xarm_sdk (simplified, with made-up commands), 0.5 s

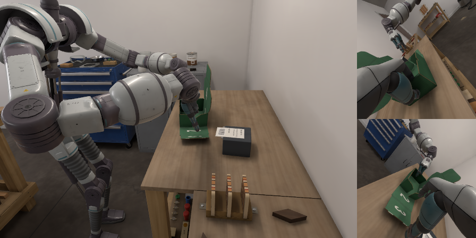R 650 -248 121, 28 10 -96, 0 99 10, 70, tips 21 -3 154, 21 121 154, 8 54 93. L 640 93 48, 29 -19 -94, -2 98 -20, 0, tips 19 -51 151, 25 -74 154, 9 -56 76. Base. Camera 584 -1106 559, -1 89 -45, 100 -2 -6
right.set_servo_cartesian([649.6, -247.9, 121.4, 173.9, 16.1, 178.2])
right.set_gripper_position(502)
right.move_thumb(21.3, -3.2, 153.6)
right.move_index(21.3, 121.1, 154.2)
right.move_middle(8.4, 53.9, 92.9)
left.set_servo_cartesian([639.7, 93.3, 47.6, -168.1, 16.1, -175.8])
left.set_gripper_position(0)
left.move_thumb(19.1, -50.5, 151.1)
left.move_index(24.7, -73.7, 154.4)
left.move_middle(9.3, -56.0, 76.4)
base.move(0.0, 0.0, 0.0)

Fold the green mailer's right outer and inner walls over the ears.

right.set_servo_cartesian([663.7, -238.9, 109.9, 174.9, 15.9, 178.0])
right.set_gripper_position(458)
right.move_thumb(21.3, -0.2, 153.6)
right.move_index(21.4, 113.8, 155.3)
right.move_middle(8.4, 53.9, 91.9)
left.set_servo_cartesian([640.0, 92.4, 26.9, -169.1, 15.4, -176.3])
left.move_thumb(23.8, -62.7, 147.0)
left.move_index(27.5, -56.1, 148.1)
left.move_middle(9.1, -55.7, 78.2)
base.move(-0.1, 0.1, 0.0)
